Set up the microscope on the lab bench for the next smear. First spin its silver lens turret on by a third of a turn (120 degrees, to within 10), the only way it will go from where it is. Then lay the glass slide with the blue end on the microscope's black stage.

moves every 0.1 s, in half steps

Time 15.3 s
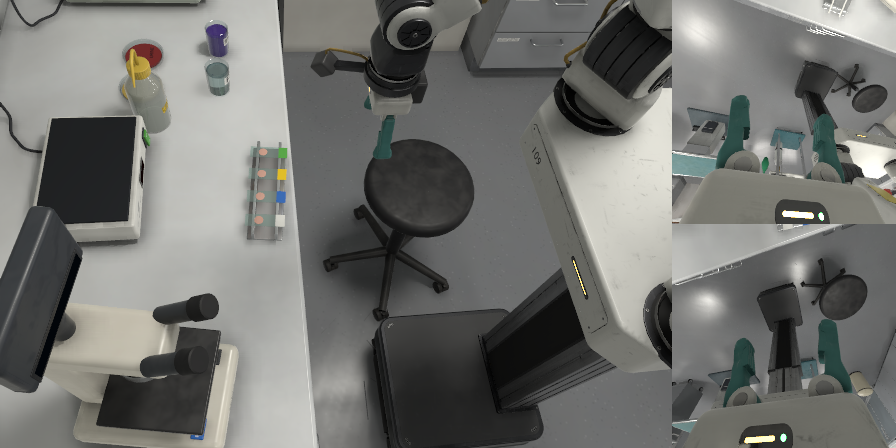C560 R530648372500600500489500599072e597555382 L557596213500600500489500599072e583570283

R503498503 L503498503
R503502503 L503502503
R501512502e499514498 L503512503e500514500
R501526502e500530500 L503524503e500530500
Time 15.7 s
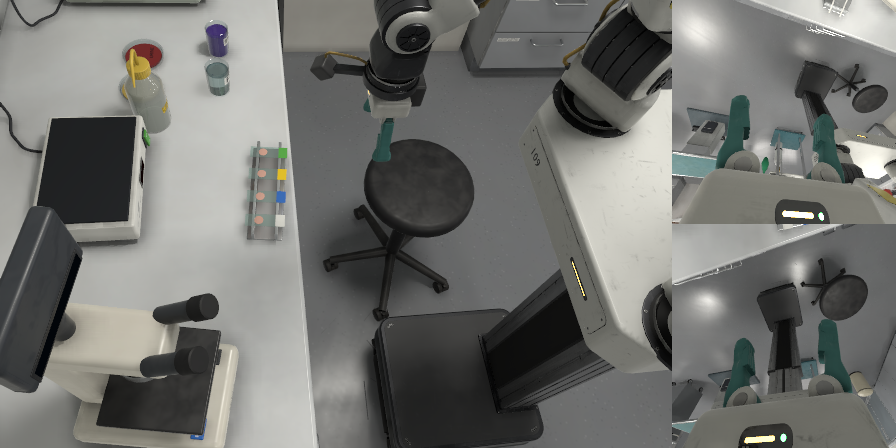C560 R530650372500600500489500599072e596556382 L557598213500600500489500599072e583571284

R503536503e500540500 L503536503e500540500
R503546503e496542498 L503546503e497542503
R503550503e495544497 L503550503e497542505
R503544503e497542497 L503542503e498542501
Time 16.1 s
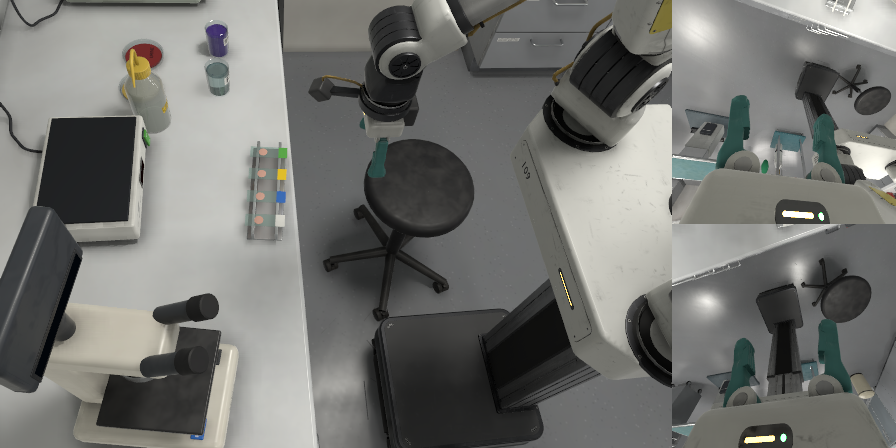C560 R530660372500600500489500599072e596565382 L557608213500600500489500599072e583580284

R501540502e499542498 L503536503e500540500
R503538500e500540500 L504538502e500540500
R504538502e500540500 L504538502e500540500
R503538503e500540500 L503538503e500542500
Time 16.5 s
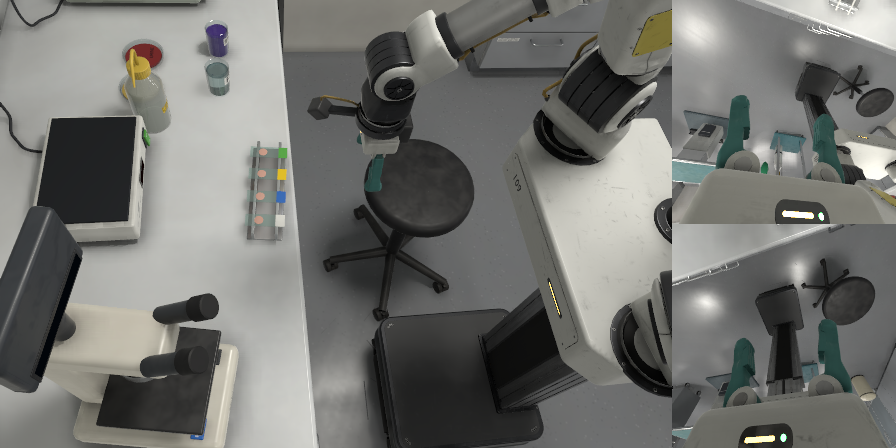C560 R530669372500600500489500599072e596574382 L557617213500600500489500599072e583589284

R503538503e500542500 L503536503e500542500
R503540503e499542498 L503538503e500542500
R501538502e499542498 L503536503e499542498
R501538502e499542498 L503538503e500542500
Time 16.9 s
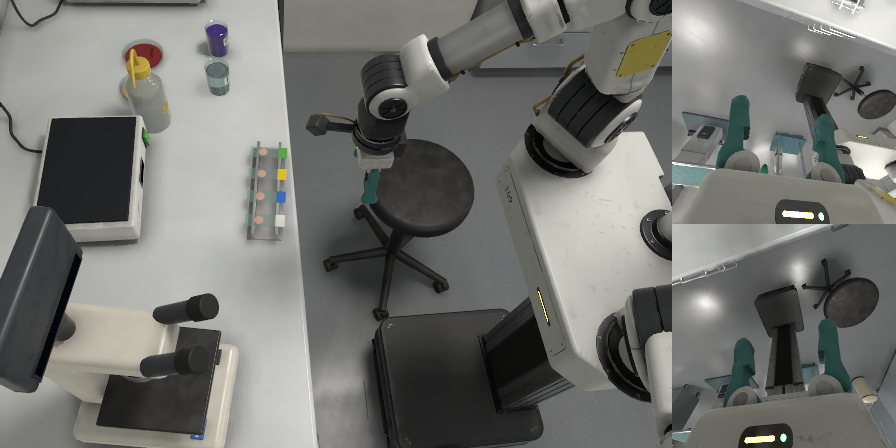C560 R530678372500600500489500599072e596583382 L557626213500600500489500599072e583598284

R503538503e500542500 L503538503e500542500
R503532503e503540503 L503530503e502542496
R501518502e504530505 L503518503e501532494
hold
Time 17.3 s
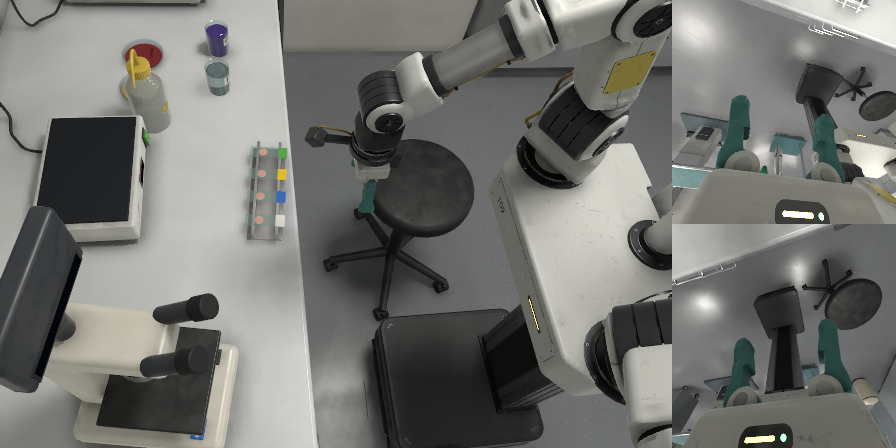C560 R530684372500600500489500599072e597591382 L557632213500600500489500599072e583606283

R503500503
hold
hold
hold
R489498483496494511500
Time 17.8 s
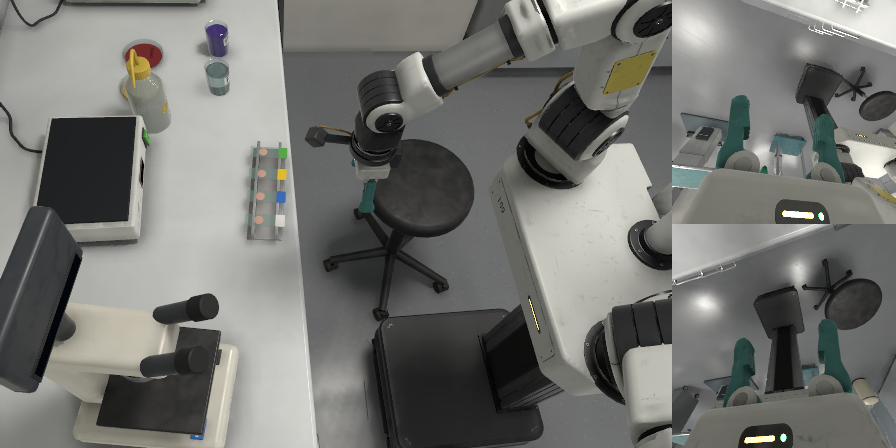C560 R530684372500600500489500599072e597591382 L557632213500600500489500599072e583606283

R475496464494490524500
R466494453493486529500
R463492450491486533500
R462492448490486535500
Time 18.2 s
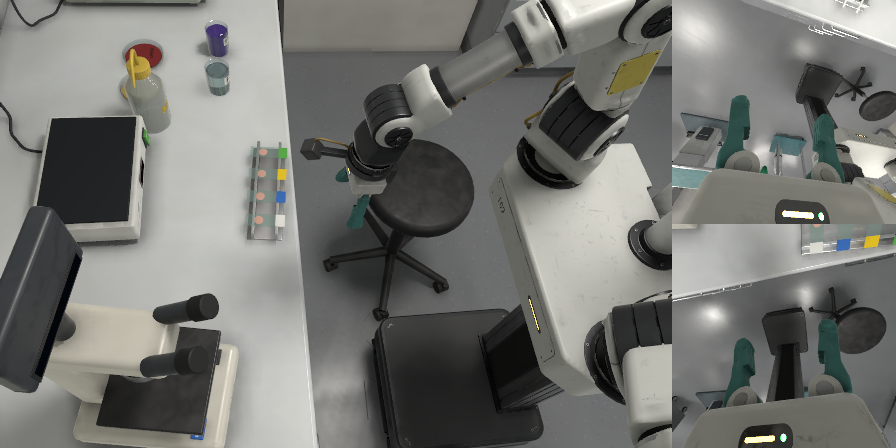C560 R523683362481598494480502598072e598591382 L557632213500600500489500599072e583606283

R462492448489486533500
R462492448489486533500
R462492446487488534500
R462490446487488534500
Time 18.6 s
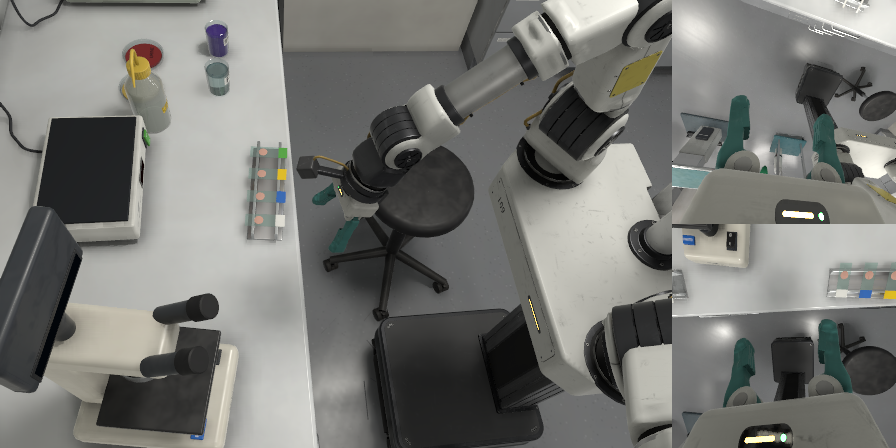C560 R514682350459590483469504595072e597591380 L557632213500600500489500599072e583606283

R462490446487488534500
R459490445485490536500
R461488447484490534500
R462488446484490534500
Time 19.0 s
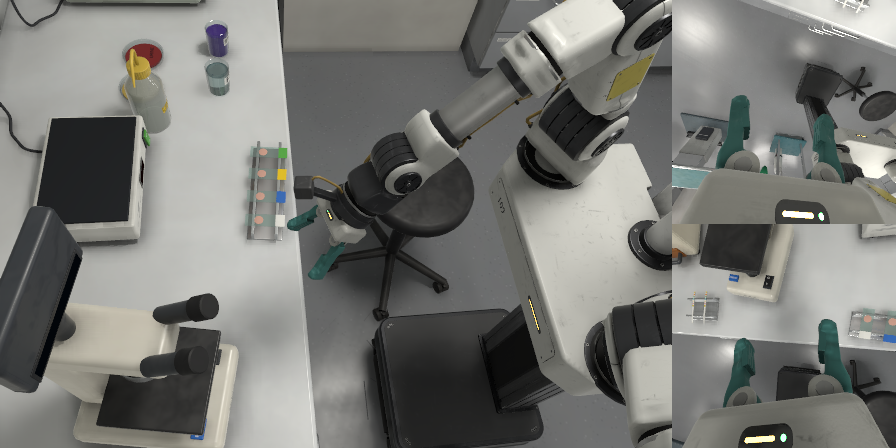C560 R505680338441575471461504592072e593593379 L557632213500600500489500599072e583606284

R462488446485490536500
R464488444484490534500
R463486443481492534500
R463486443483498535500
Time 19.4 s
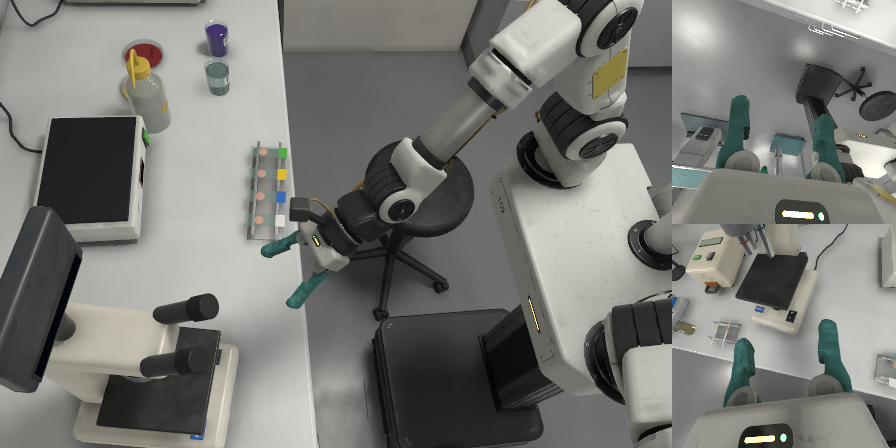C560 R496678326427555460454504589072e582598381 L557632213500600500489500599072e583606284

R464486447484504534500
R466488450486510533500
R467488454487516532500
R468488459489520530500
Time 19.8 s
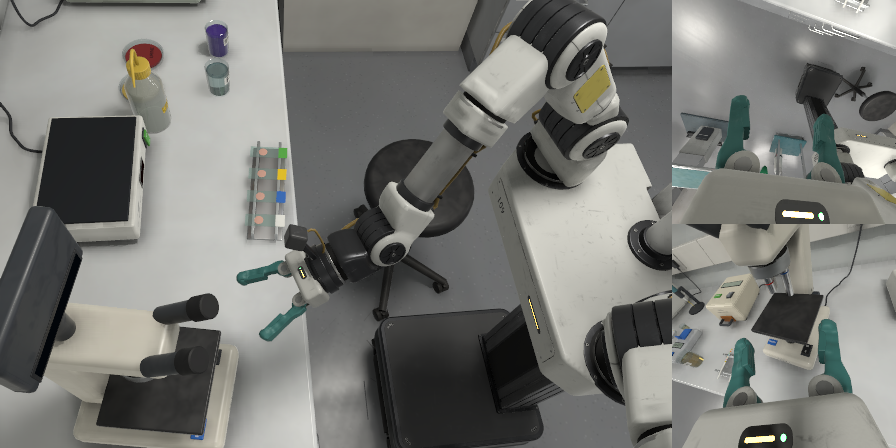C560 R488676314413531461460502591072e574605373 L557632213500600500489500599072e583606284

R471490462490522529500
R473490465492526528500
R475490466493526526500
R477490467496528527500
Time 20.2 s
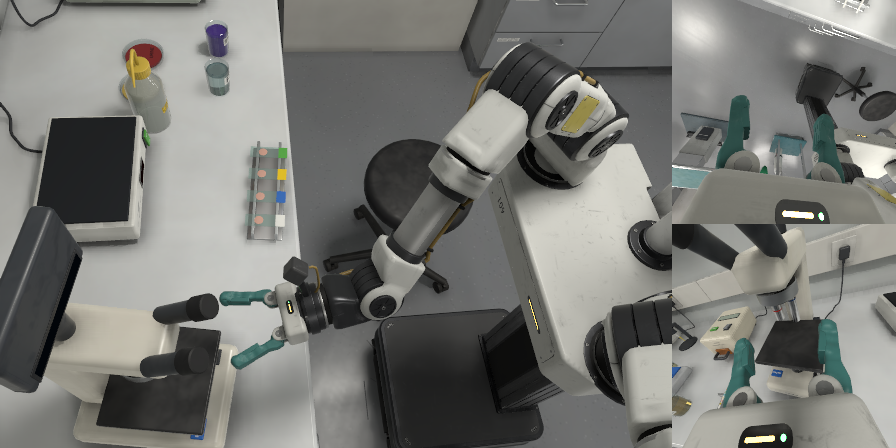C560 R481674306404511476476501597072e570615362 L557632213500600500489500599072e583606284

R477492470498528525500
R480494473500528516500
R485496476499524506500
R494496487500516500500
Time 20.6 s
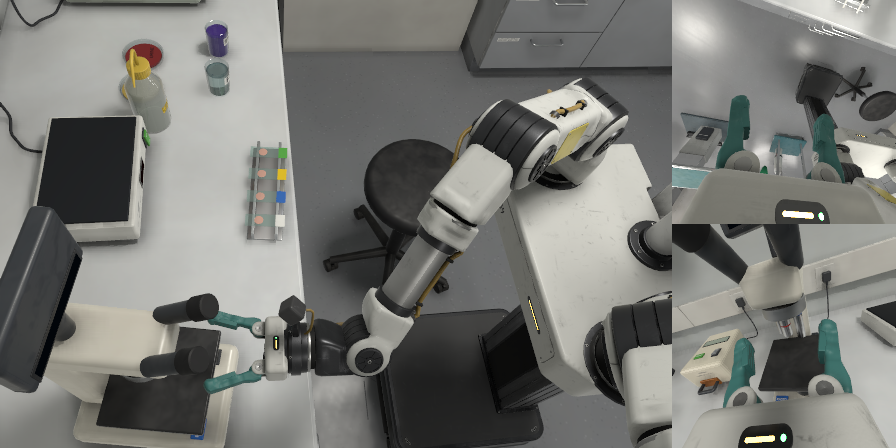C560 R476673299400500495495500600072e568627352 L557632213500600500489500599072e583606284

R499498496
hold
hold
hold
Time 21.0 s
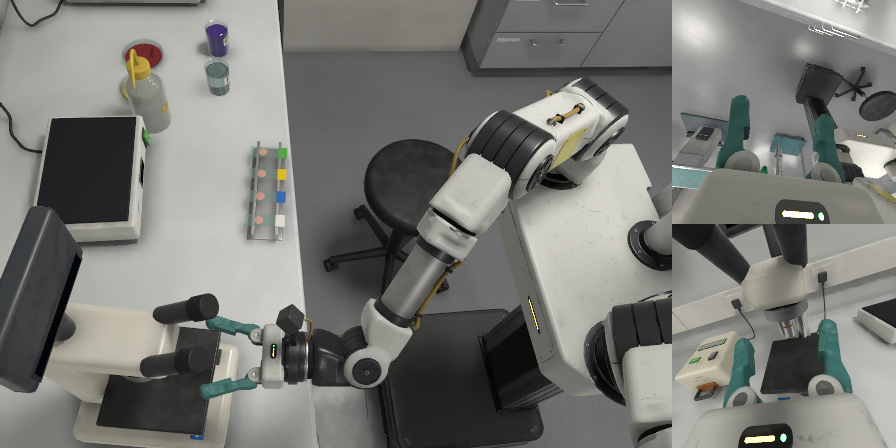C560 R475673298400500498498500600072e568629351 L557632213500600500489500599072e583606284

hold
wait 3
R502496506
hold
R504496505
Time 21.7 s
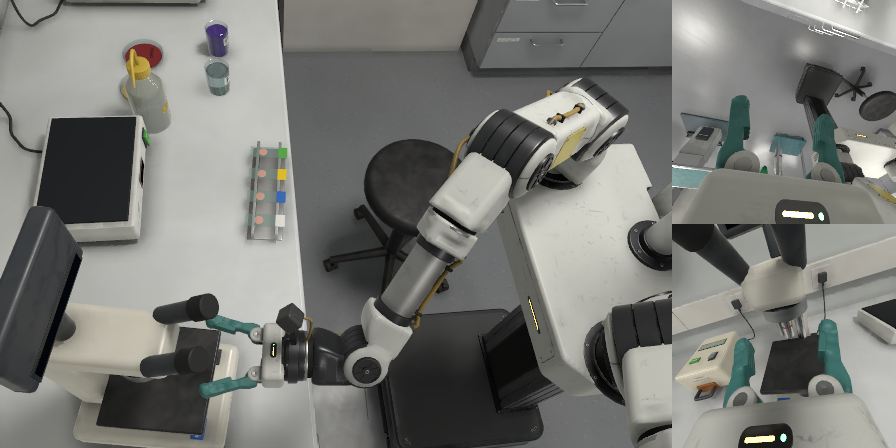C560 R475673298400500498498500600072e568628351 L557632213500600500489500599072e583606284

hold
hold
R481496503
R461496504
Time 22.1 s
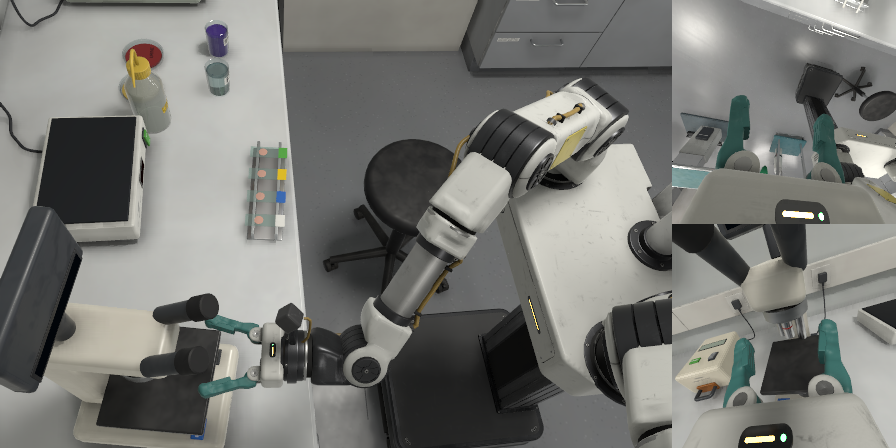C560 R474672298400500498498500600072e567629351 L558632213500600500489500599072e583606284

R453496506
R453496506
R460496505
R467498504
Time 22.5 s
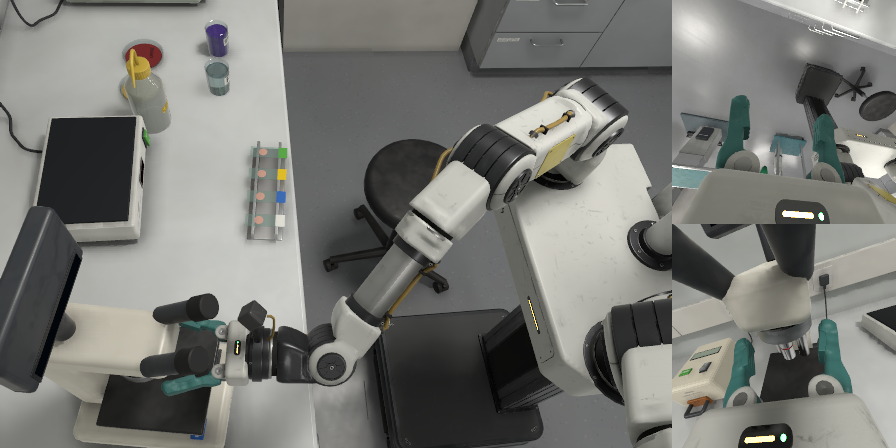C560 R463672299400500499499500600072e564637351 L557632213500600500489500599072e583606284

R473498502
R476498502
R487496503
hold
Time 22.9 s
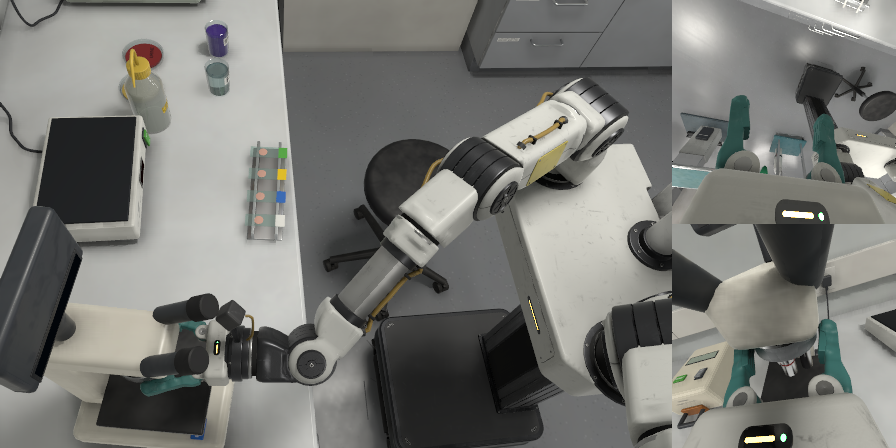C560 R458672299400500499499500600072e562642351 L557632213500600500489500599072e583606284

hold
R503498503498500501486
hold
hold
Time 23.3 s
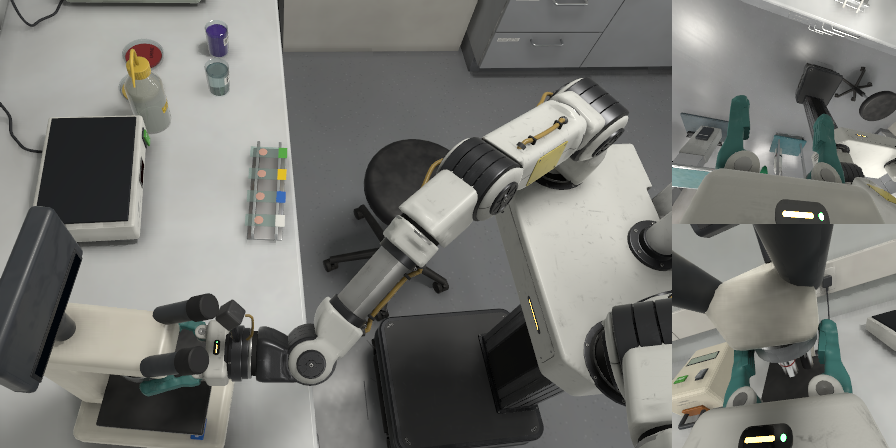C560 R458672298400500498498500600068e562642351 L557632213500600500489500599072e583606284

hold
hold
hold
R501498504501484502500
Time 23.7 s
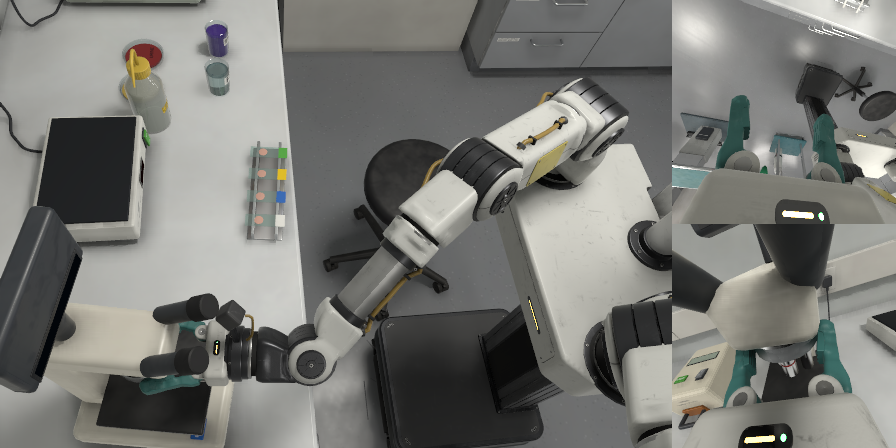C560 R458672298400500498498500600068e562642351 L557632213500600500489500599072e583606284

R502496506501468502500
R502496506500462500500
R502496506502462499500
R501496504502462499500
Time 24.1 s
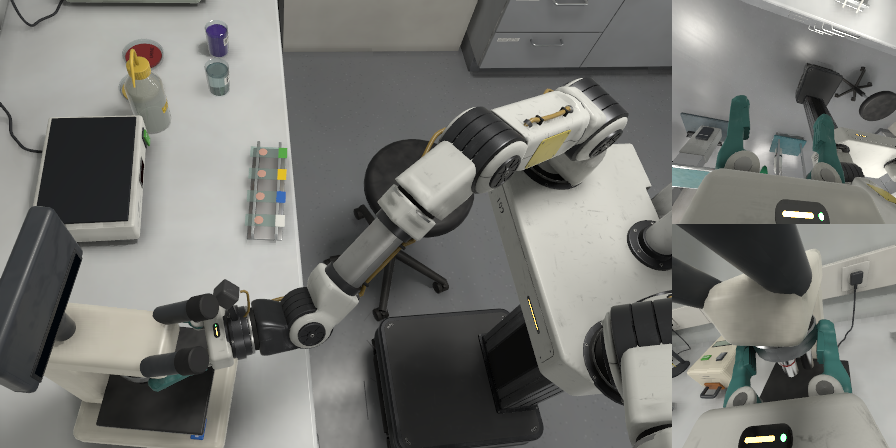C560 R458672299404499471471501596068e561633357 L557632213500600500489500599072e583606284

R501496504502462499500e481490542
R501496504502464499500
R501496504502464499500
R501496504502464499500
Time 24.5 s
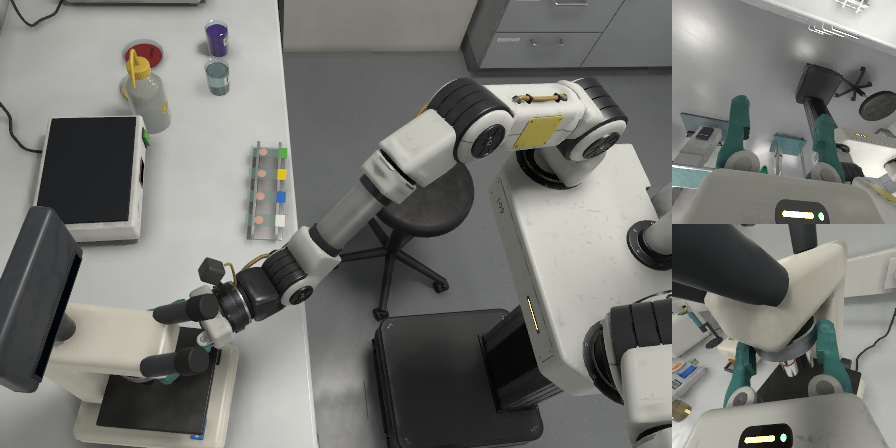C560 R458672299417499444444501583068e557632367 L557632213500600500489500599072e583606283

R501496504501464502500
R501496504501462502500
R501496504500462503500
R500496503500464503500
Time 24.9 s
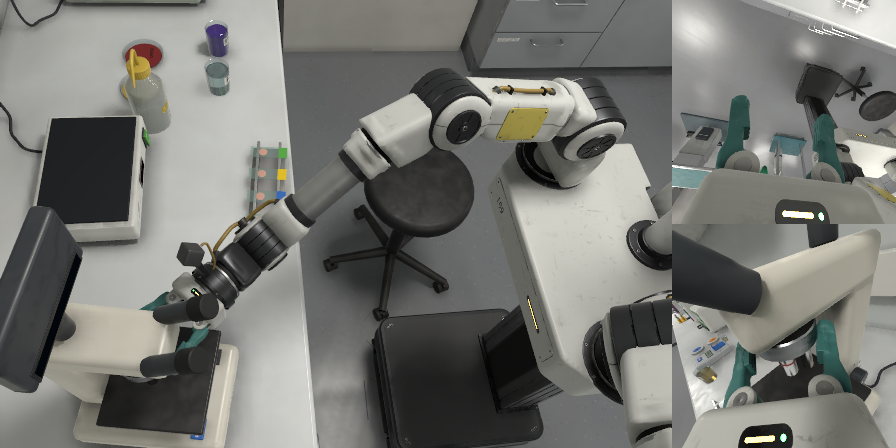C560 R458672299438500422422501562068e552637374 L557632213500600500489500599072e583606283

R500496503500466503510
R501496502500480503500
hold
hold
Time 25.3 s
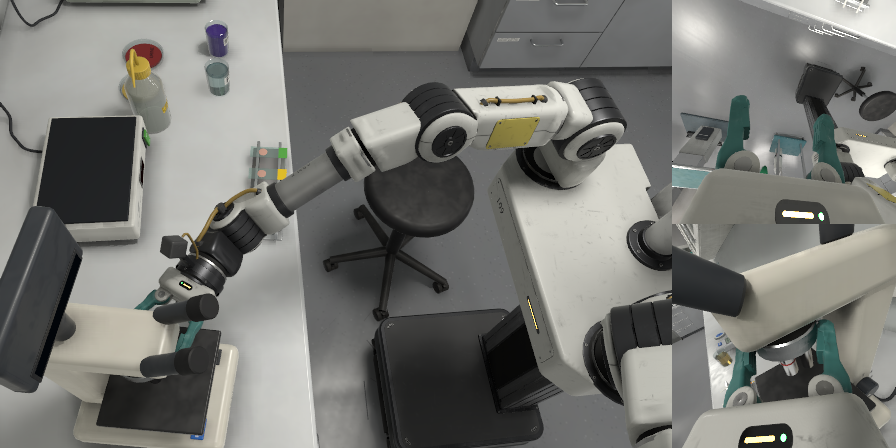C560 R458672299451500413413500549070e551643374 L557632213500600500489500599072e583606283

hold
R503498503500500500500
R504498505500502500500
R508496509498516501500
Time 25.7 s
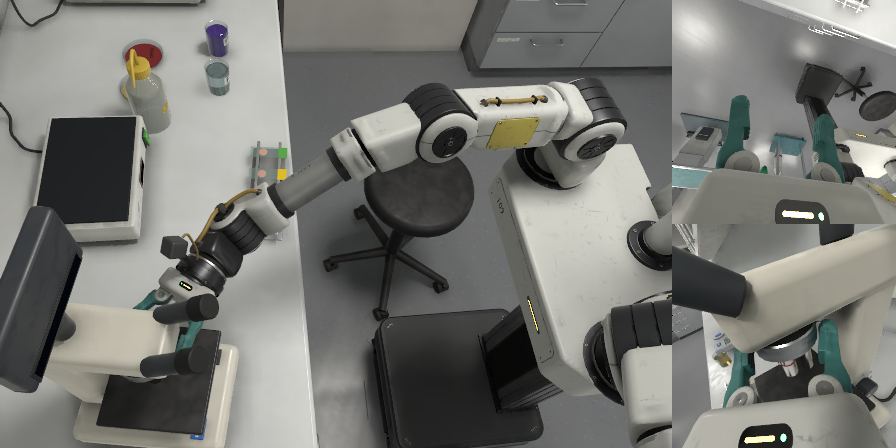C560 R458672299451500413413500549072e551643374 L557632213500600500489500599072e583606284

R510496512498532501500
R512496508500538500500
R513498503502540499500
R508500501500540500500
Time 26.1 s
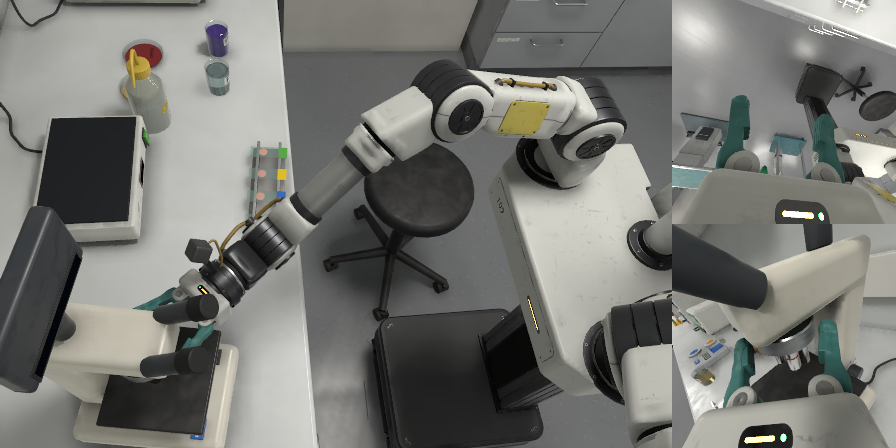C560 R459672301429500429429500571072e553633375 L558632213500600500489500599072e583606284

R504500499500540500500
R503498497500540500500
R504496499500540500500
R504496499500540500500
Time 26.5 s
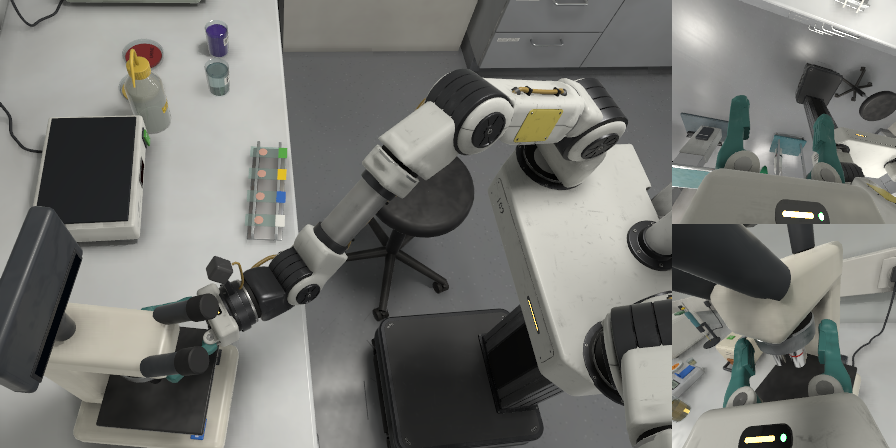C560 R460672300412500452452500588072e557630367 L557632213500600500489500599072e583606284

R503496500500542500500
R502498499500542500500
R497496497498542501500
R493496498498542501500
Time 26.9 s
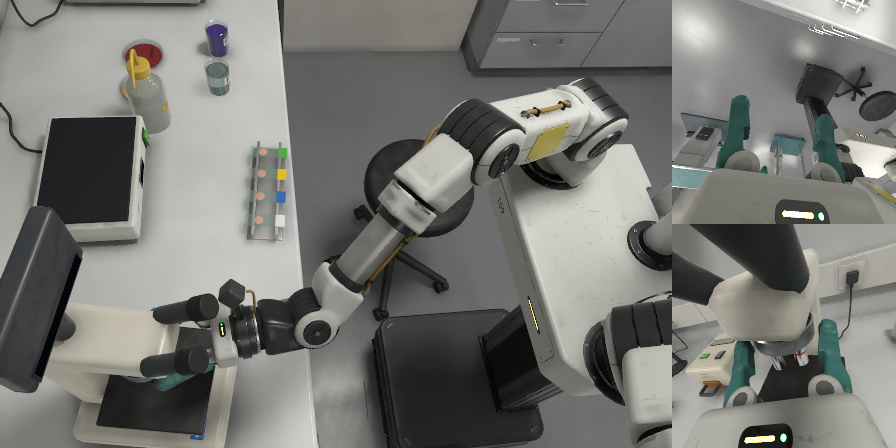C560 R460672299402500480480500598072e561634357 L557632213500600500489500599072e583606284

R492496499500538500500
R497496500500524500500
R501496502
hold
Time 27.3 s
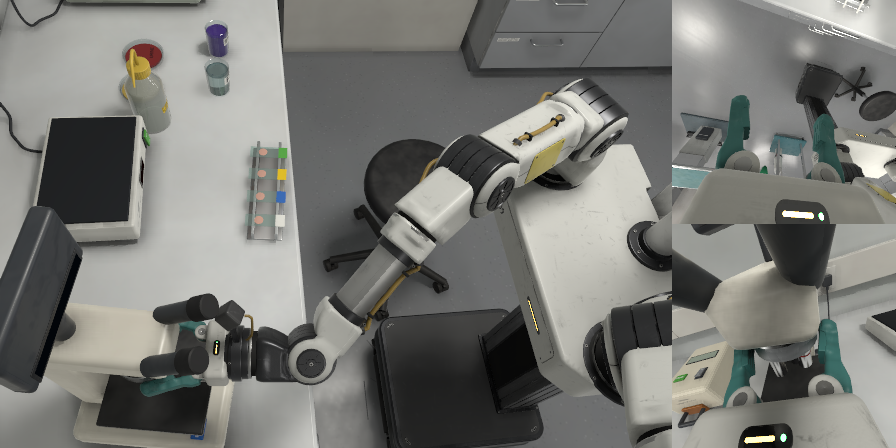C560 R458672298400501498498500600072e561642352 L557632213500600500489500599072e583606284

R504496505500500503486
hold
hold
R501498504
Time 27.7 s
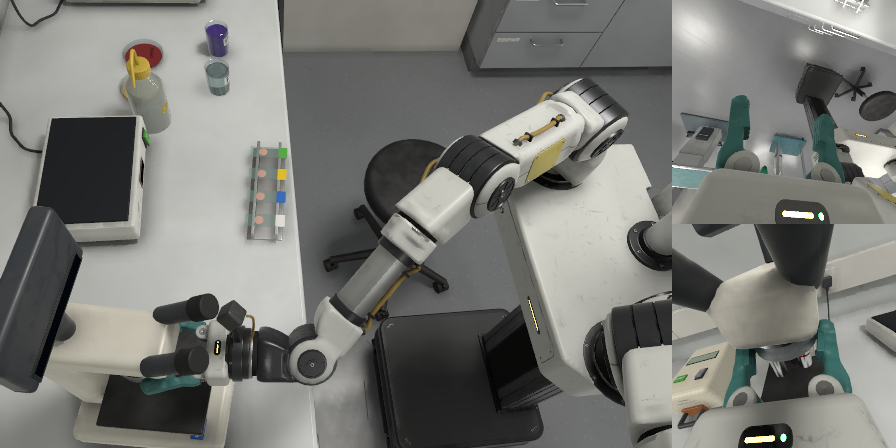C560 R458672298400500498498500600068e561642352 L557632213500600500489500599072e583606284

R501498504500498500500
R501496504500484500500
R501496504500468500500
R499496506500462500500
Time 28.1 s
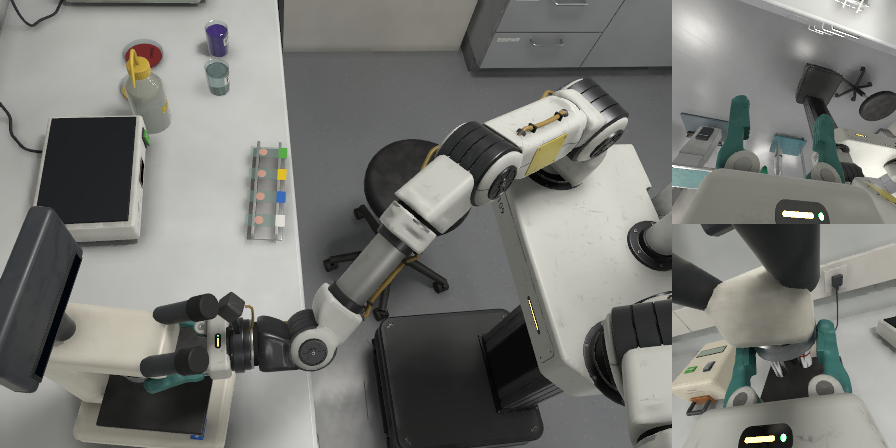C560 R458672299401499485485500599068e561637355 L557632213500600500489500599072e583606284

R499496506500464500500
R499496506502464499500
R498498504502462499500
R500498503502462499500
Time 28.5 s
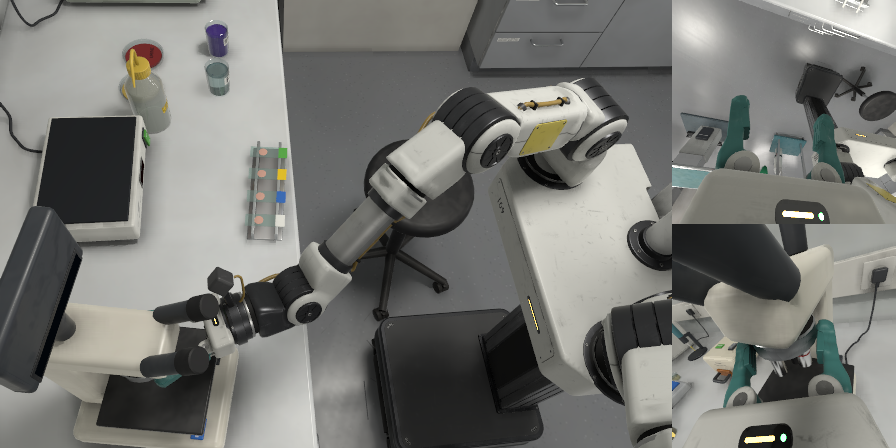C560 R458672299410499457457500590068e558632363 L557632213500600500489500599072e583606283

R500498503500464500500
R500496503500464500500
R500496503501464502500
R498496501501462502500
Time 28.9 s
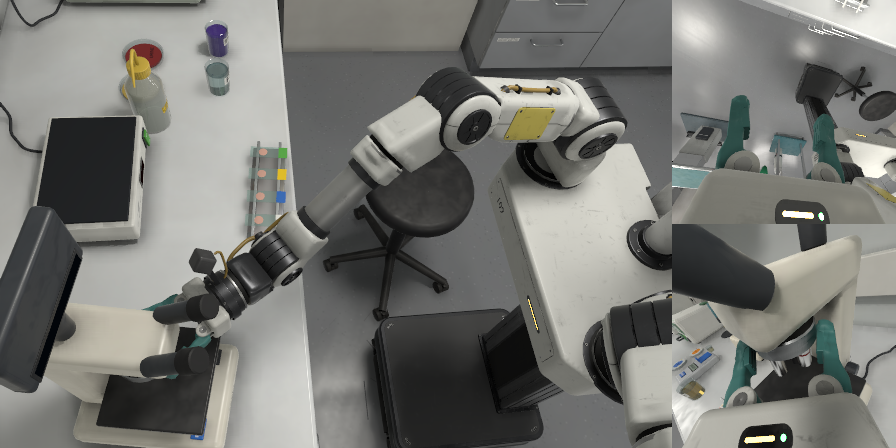C560 R458672299427500432432501573067e554634372 L557632213500600500489500599072e583606283

R498496501501464502500
R498496501500464503500
R500496500498466501500
R500496500498480501500
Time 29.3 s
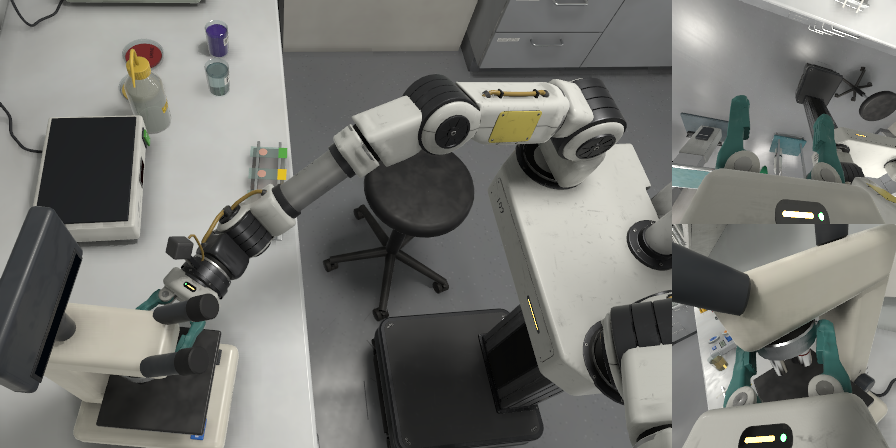C560 R458672300449500414414501551067e551642375 L557632213500600500489500599072e583606283

hold
hold
L501498502
R501498502500500500500
hold
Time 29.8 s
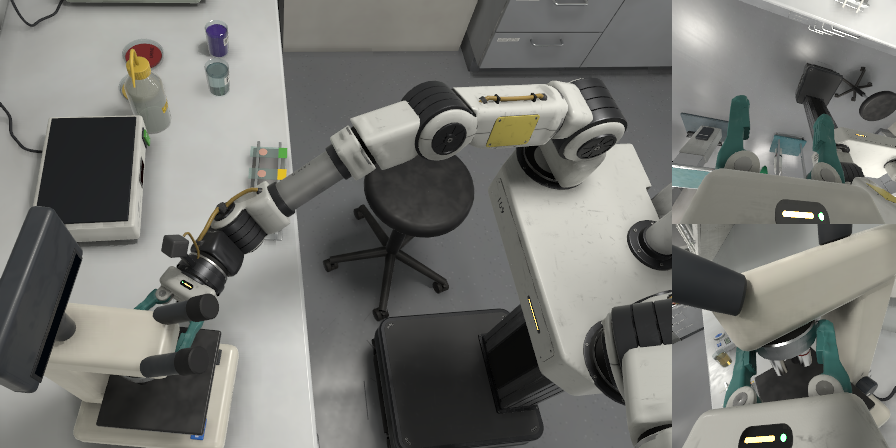C560 R458672300451500413413500549067e550643375 L557632213500600500489500599072e583606283

hold
hold
R503498503
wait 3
R503498503500500500510
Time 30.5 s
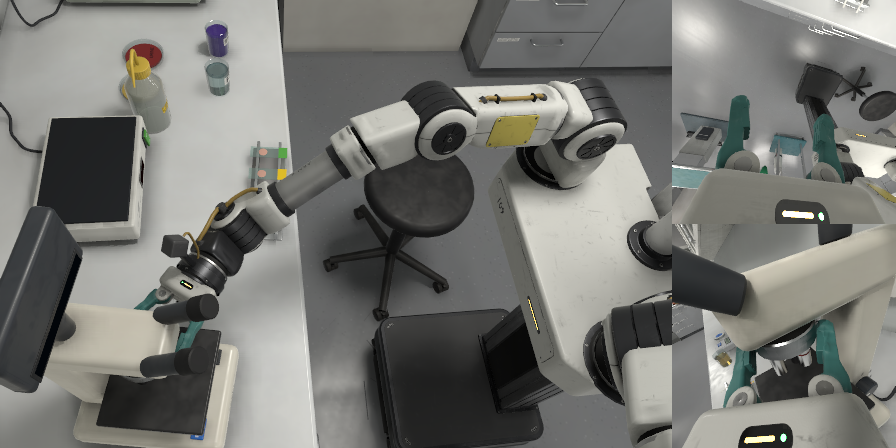C560 R458672300451500413413500549067e550643375 L557632213500600500489500599072e583606283

hold
hold
hold
hold
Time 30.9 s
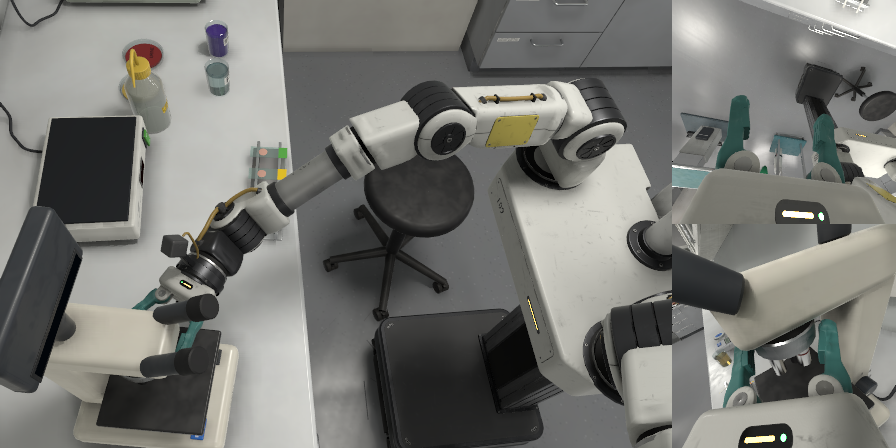C560 R458672300451500413413501549072e550643375 L557632213500600500489500599072e583606283

R509496514
R521496532
R535496554504500499500
R544498575507500496500
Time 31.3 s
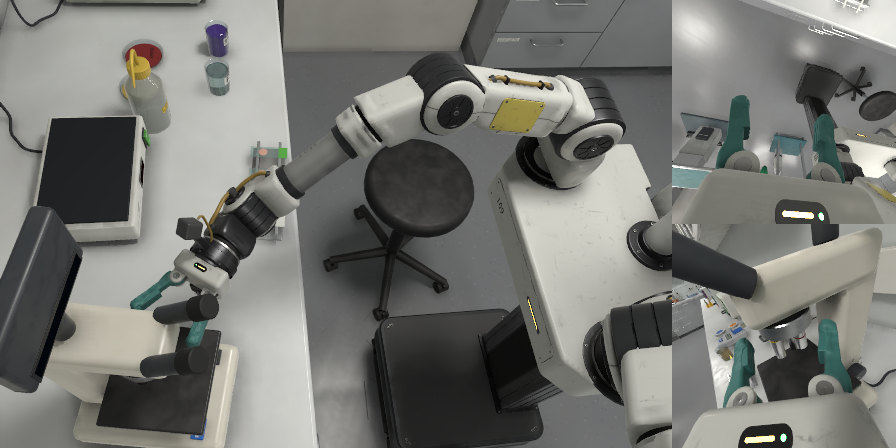C560 R463672308451502413413500550072e551635380 L557632213500600500489500599072e583606283

R549502587510500494500
R550508591512504490495
R545520588513512487500
R535532583513522484491
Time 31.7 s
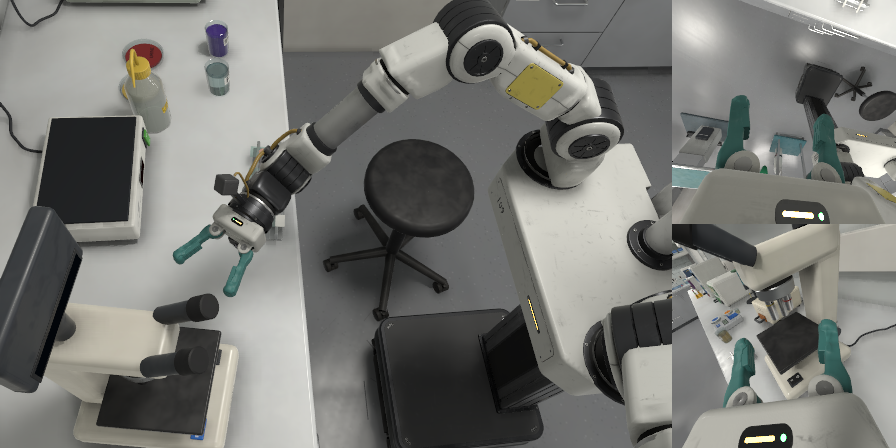C560 R472676327445514418417502556072e558620390 L557632213500600500489500599072e583606283

R530540579512528483500
R529542578510528484487
R527544576510528484500
R527544576509530482496
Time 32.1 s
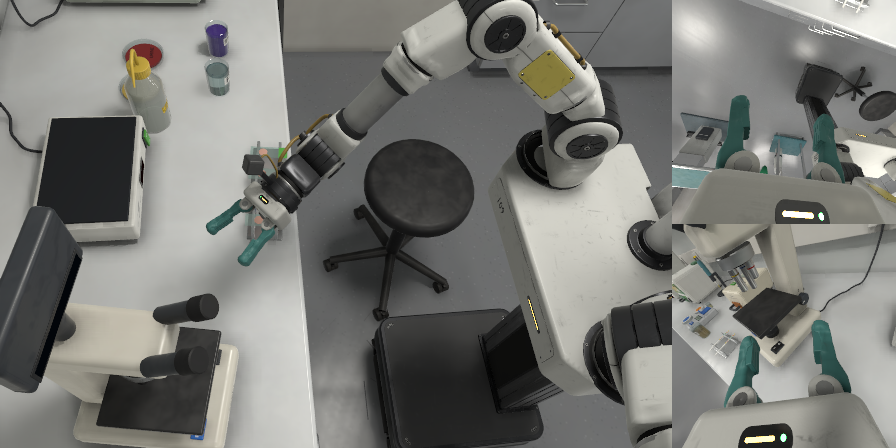C560 R478685344431527433432507573056e563612393 L557632213500600500489500599072e583606283

R527542576510532481500
R527542576512532483496
R530544577510530484500
R529544578510530484497
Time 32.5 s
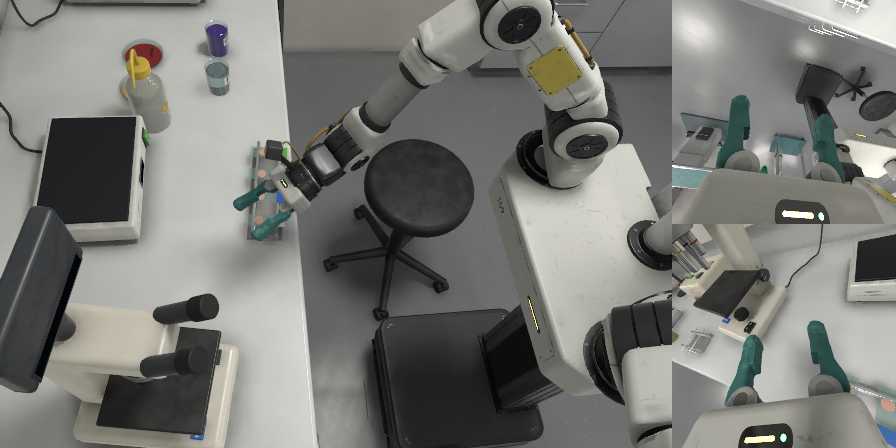C560 R484695360422541453451508587048e567608394 L557632213500600500489500599072e583606283

R529542578512532483500
R529544578512532483496
R530544577510532484500
R530542579509532482496
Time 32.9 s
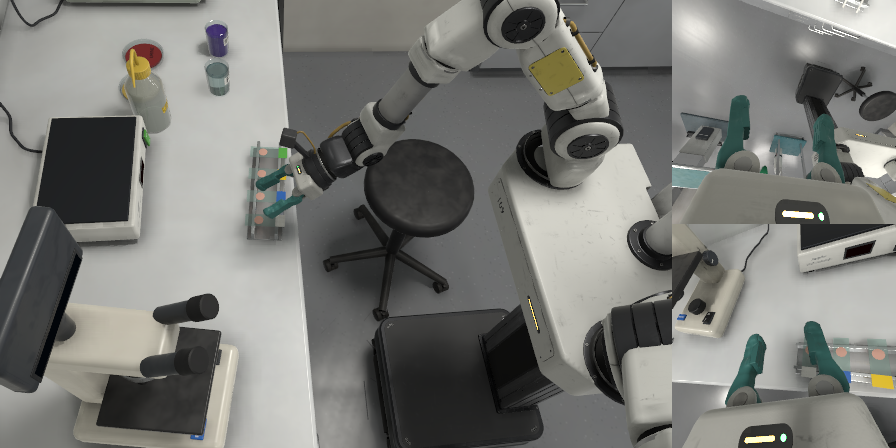C560 R490704377419554475474506596041e568607393 L557632213500600500489500599072e583606283

R531542578510532481500
R532542575512530483500
R526534562510526487500
R518524547507520489500
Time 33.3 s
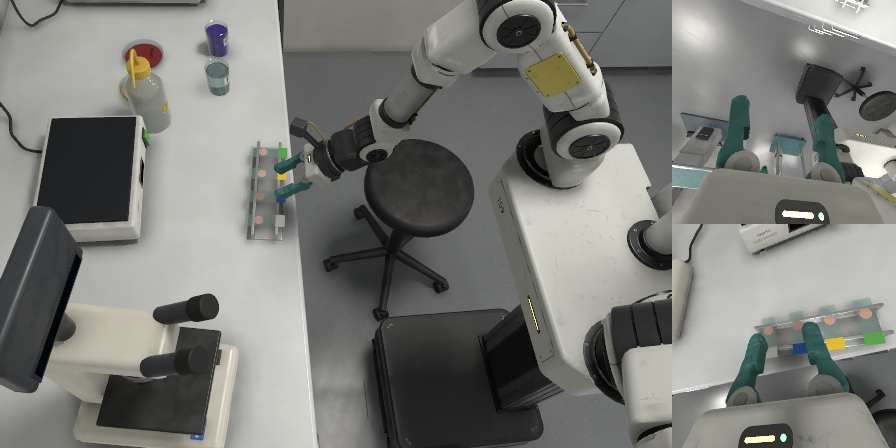C560 R495712391423564495494501600040e568608392 L557632213500600500489500599072e583606283

R513516531504512492500
R508508516502506496497
hold
R501498502
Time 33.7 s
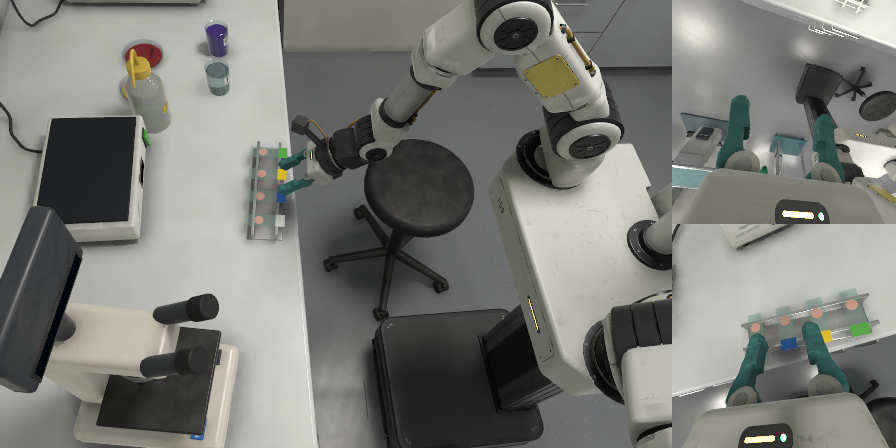C560 R497714394425566499498500600040e567608392 L557632213500600500489500599072e583606283

hold
R501498502500500500497
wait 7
R502500499
hold
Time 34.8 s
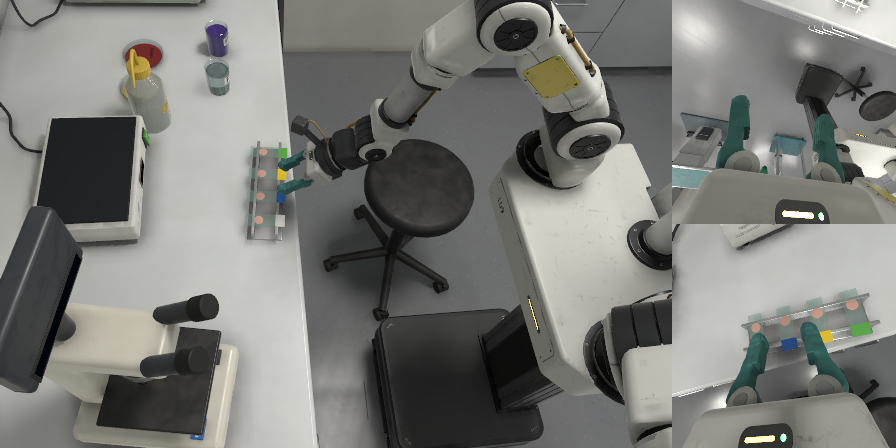C560 R496714394425566499498500600037e567608392 L557632213500600500489500599072e583606283

hold
R501500502
R490514501
R480530498
R473542496
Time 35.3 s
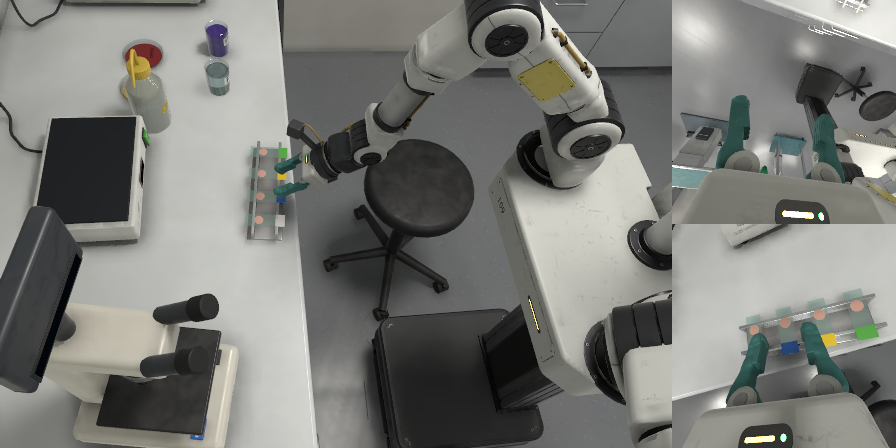C560 R494718394425566499498500600037e564611391 L558632213500600500489500599072e583606283

R473544496
R480538498
R490528501
R496524501
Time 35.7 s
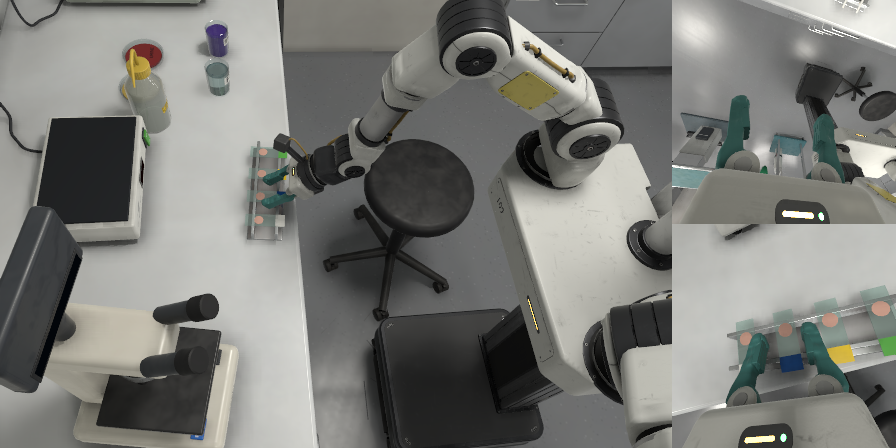C560 R489726393425566499498500600037e558619391 L557632213500600500489500599072e583606283

R498520501
hold
R501502502
hold
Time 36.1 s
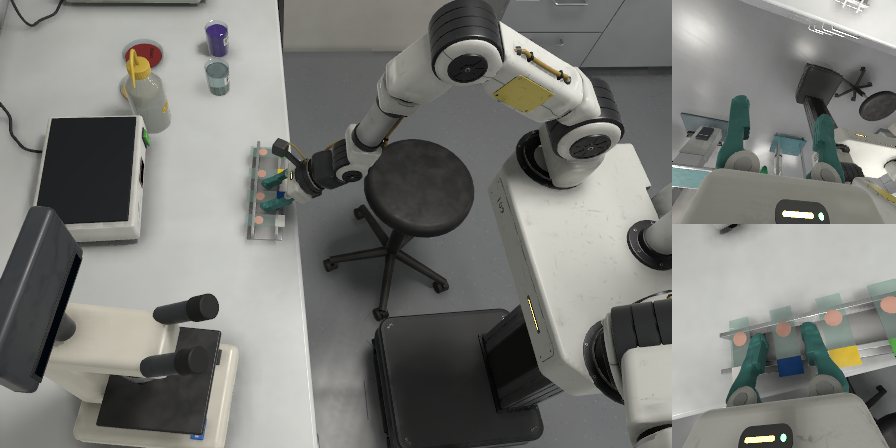C560 R488729393425566499498500600037e556622391 L557632213500600500489500599072e583606283

R503498500500500500485
hold
hold
hold
hold
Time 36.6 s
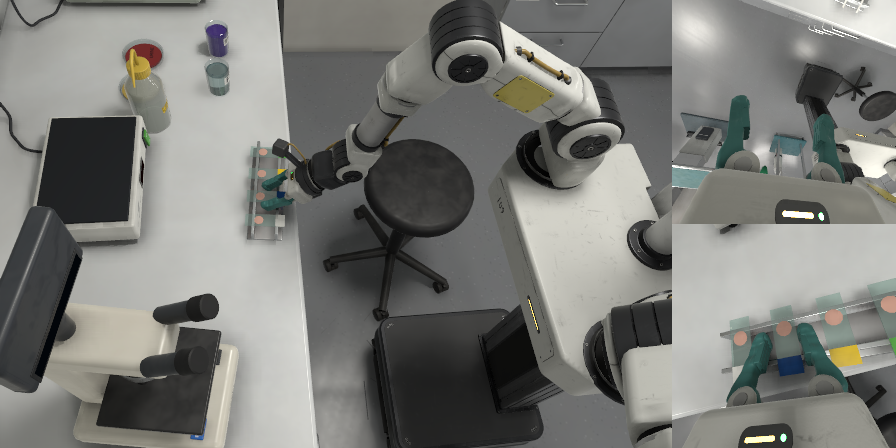C560 R488729393425566499498500600026e556622390 L557632213500600500489500599072e583606283

hold
hold
hold
R501498502500500500495
hold
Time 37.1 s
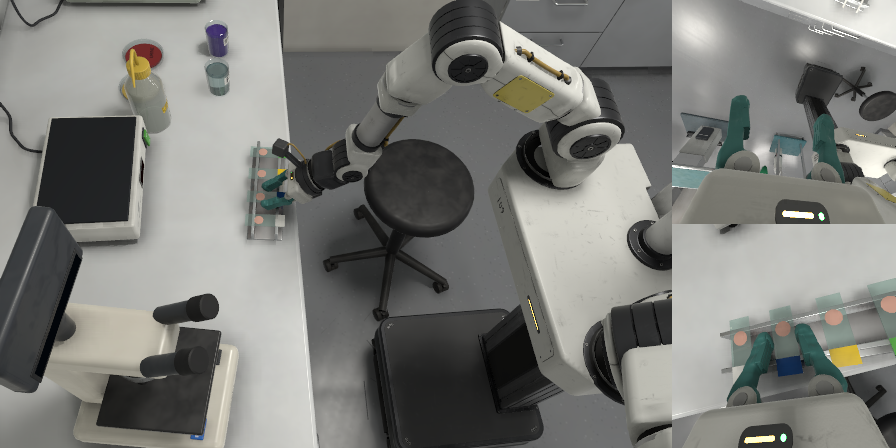C560 R488729393425566499498500600025e556622390 L557632213500600500489500599072e583606283

hold
R501476502
R503450497
R506436476500498500500
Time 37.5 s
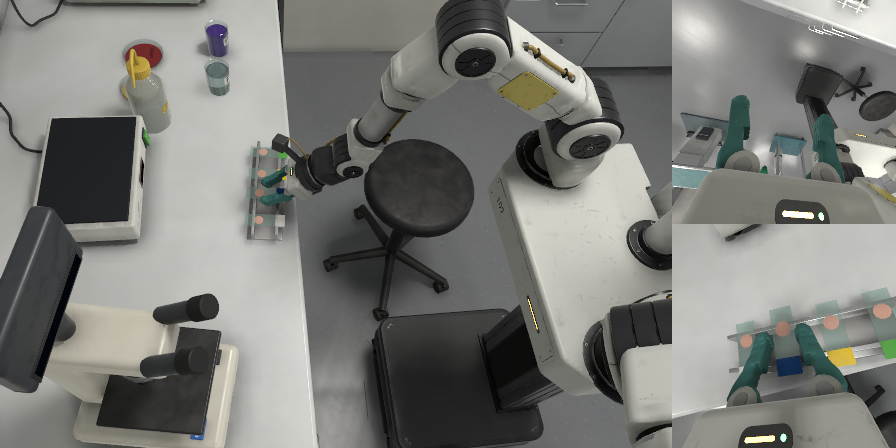C560 R488724393425566499498500600025e559618390 L557632213500600500489500599072e583606283

R507434450500494500500
R507444424500492500500
R508456407500490500500
R510462400500490500500
